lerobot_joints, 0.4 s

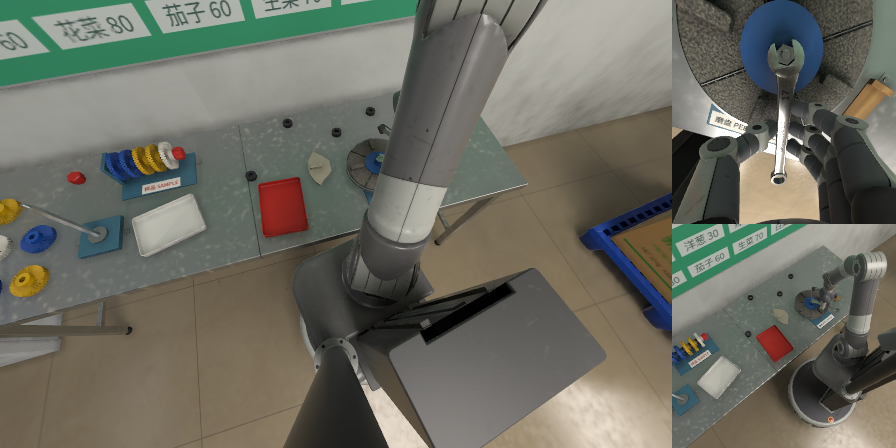R joints 40 21 0 129 -22 32 40, 358 -293 96, -4 -11 -99, 24 -97 10, 12, tips 0 -20 175, 30 16 178, 0 15 177, -30 14 178. Torso joints 742. Base. Camera -7 131 807, 36 -17 -92, -44 -90 0
{"j1.pos": 40.3, "j2.pos": 21.1, "j3.pos": 0.0, "j4.pos": 129.4, "j5.pos": -22.3, "j6.pos": 31.9, "j7.pos": 40.5, "grip.pos": 8, "thumb_x.pos": 0.0, "thumb_y.pos": -19.8, "thumb_z.pos": 174.9, "index_x.pos": 30.3, "index_y.pos": 16.2, "index_z.pos": 177.7, "middle_x.pos": 0.0, "middle_y.pos": 15.1, "middle_z.pos": 177.3, "ring_x.pos": -30.3, "ring_y.pos": 13.9, "ring_z.pos": 177.5, "t1.pos": 741.7, "forward.pos": 0.0, "left.pos": 0.0, "turn_left.pos": 0.0}

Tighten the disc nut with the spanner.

{"j1.pos": 26.7, "j2.pos": 20.7, "j3.pos": -6.9, "j4.pos": 130.5, "j5.pos": -17.0, "j6.pos": 37.6, "j7.pos": 79.3, "grip.pos": 0, "thumb_x.pos": 0.0, "thumb_y.pos": 6.5, "thumb_z.pos": 162.7, "index_x.pos": 30.3, "index_y.pos": -0.5, "index_z.pos": 170.8, "middle_x.pos": 0.0, "middle_y.pos": 0.3, "middle_z.pos": 171.3, "ring_x.pos": -30.3, "ring_y.pos": -3.2, "ring_z.pos": 170.2, "t1.pos": 741.9, "forward.pos": 0.0, "left.pos": 0.0, "turn_left.pos": 0.0}
